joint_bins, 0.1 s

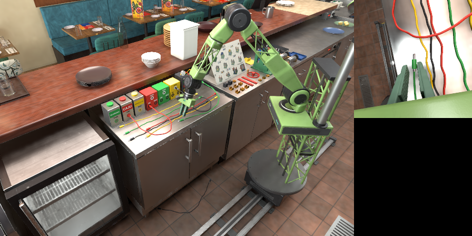R joints -6 40 116 66 16 -103, 829 141 916, 27 28 -92, 72 -69 0, 21. Torso joints 656. Base. Camera 756 1445 1913, 6 -79 -61, -100 -7 -1

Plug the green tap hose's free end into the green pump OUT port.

127 129 129 138 124 127 51 128 128 128 128
